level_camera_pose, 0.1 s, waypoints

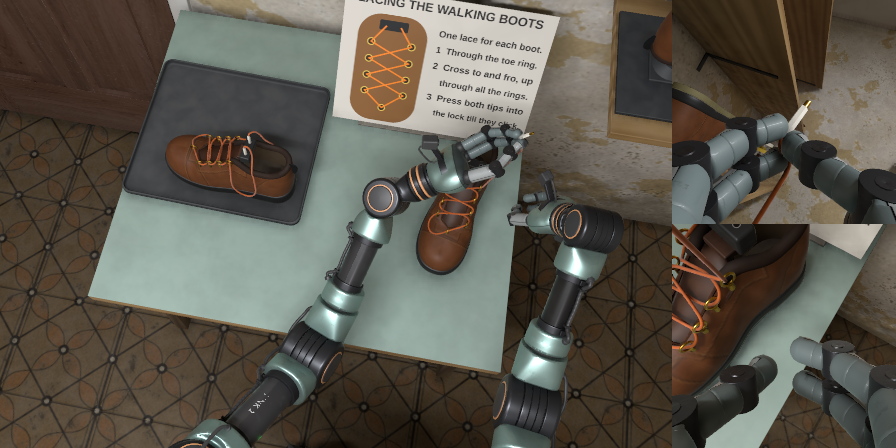R 368 1219 511, -18 84 51, 92 -4 39, 8, tips 0 -13 145, 12 12 147, -12 13 147. L 295 990 525, 84 -52 18, -1 -35 -94, 0, tips 0 6 145, 12 -6 146, -12 -4 146. Base. Camera 2144, 1 93 36, 100 -1 0
R592805378482584551592496539008t500500500i500500500m500500500 L574748381584448518499465406000t500500500i500500500m500500500 B500500500

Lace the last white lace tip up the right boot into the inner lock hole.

R592805378482584551592496539009t500499500m500499499 L580750393585452524518483403000t500494497i500506498m500506498
